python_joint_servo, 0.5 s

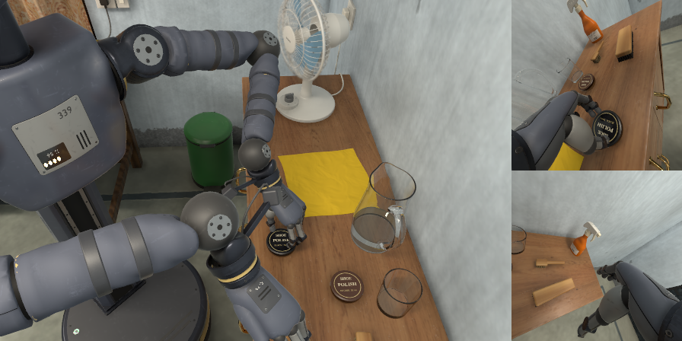R joints 102 11 -99 83 -114 74 -102, 615 35 264, 0 0 -100, 100 0 0, 96, tips 15 -12 123, 21 106 124, 4 106 125, -13 107 122, -28 104 102. L joints 34 73 -66 127 24 -58 69, 435 287 50, 0 0 -100, -100 0 0, 44, tips 15 -17 125, 23 -77 126, 7 -76 125, -10 -40 66, -22 -39 60. Torso joints 742. Camera 744 -152 859, -45 50 -74, 74 67 0
right.servo_j([1.776, 0.186, -1.736, 1.454, -1.988, 1.294, -1.778])
right.gripper.move(0.096)
right.move_thumb(0.015, -0.012, 0.123)
right.move_index(0.021, 0.106, 0.124)
right.move_middle(0.004, 0.106, 0.125)
right.move_ring(-0.013, 0.107, 0.122)
right.move_little(-0.028, 0.104, 0.102)
left.servo_j([0.601, 1.267, -1.152, 2.214, 0.418, -1.008, 1.203])
left.gripper.move(0.044)
left.move_thumb(0.015, -0.017, 0.125)
left.move_index(0.023, -0.077, 0.126)
left.move_middle(0.007, -0.076, 0.125)
left.move_ring(-0.010, -0.040, 0.066)
left.move_little(-0.022, -0.039, 0.060)
torso.move(0.742)

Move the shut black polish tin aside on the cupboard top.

left.servo_j([0.591, 1.270, -1.152, 2.219, 0.394, -1.002, 1.218])
left.gripper.move(0.089)
left.move_thumb(0.015, 0.005, 0.125)
left.move_index(0.023, -0.099, 0.126)
left.move_middle(0.007, -0.099, 0.125)
left.move_ring(-0.010, -0.040, 0.067)
left.move_little(-0.021, -0.040, 0.060)
